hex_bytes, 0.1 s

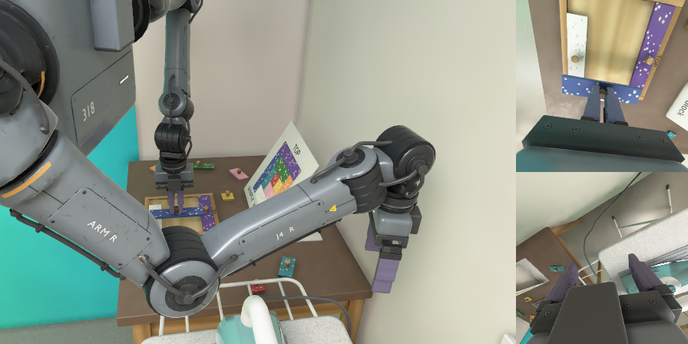R 231 507 603, 0 100 0, -10 0 -100, 94. L -179 704 1032, 2 100 0, 99 -2 16, 12. Base. Camera 782, 3 49 87, 100 -6 0

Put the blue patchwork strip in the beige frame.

8008008008008008000009367F08057EC8067E7FF4800800800
